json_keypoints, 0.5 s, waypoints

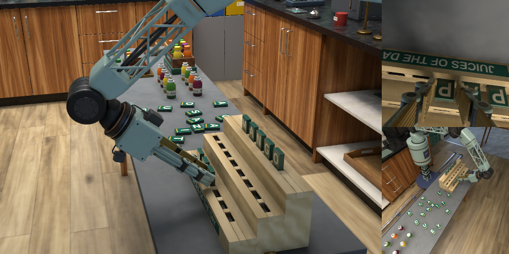R 780 -158 78, -77 -1 -64, 0 -100 1, 41. Camera 1034 858 642, -20 -90 -39, -97 23 -2
{"arm": {"points": [871.8, -157.2, 154.8, 779.7, -127.7, 77.5, 779.9, -188.6, 78.1]}}

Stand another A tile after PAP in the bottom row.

{"arm": {"points": [883.7, -158.1, 160.3, 791.8, -129.2, 82.8, 791.9, -189.0, 83.3]}}
